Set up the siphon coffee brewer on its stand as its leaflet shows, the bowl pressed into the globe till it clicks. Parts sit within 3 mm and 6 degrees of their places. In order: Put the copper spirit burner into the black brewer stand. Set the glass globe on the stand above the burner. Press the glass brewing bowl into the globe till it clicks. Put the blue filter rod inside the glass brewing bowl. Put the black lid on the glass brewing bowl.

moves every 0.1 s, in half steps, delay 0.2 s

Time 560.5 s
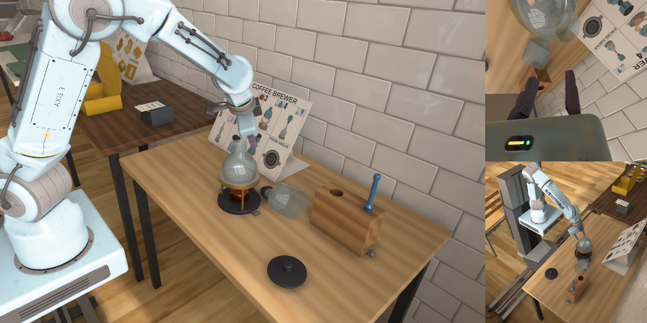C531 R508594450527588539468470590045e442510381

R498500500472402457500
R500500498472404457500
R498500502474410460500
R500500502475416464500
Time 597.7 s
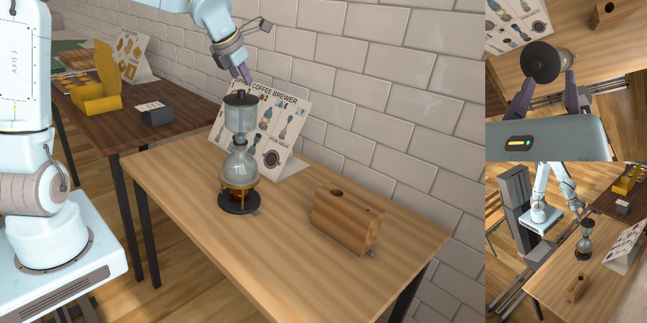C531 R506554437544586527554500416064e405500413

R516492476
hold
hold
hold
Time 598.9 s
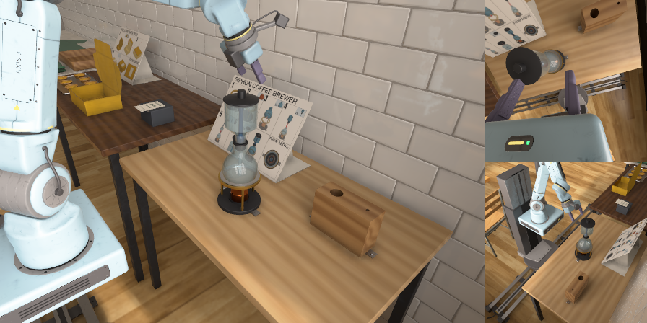C531 R511551429544586527554499416072e408501413

hold
hold
hold
hold
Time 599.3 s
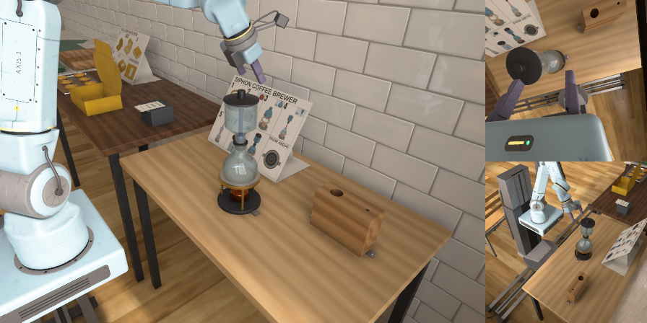C531 R511551429544586527554499416072e408501413

done
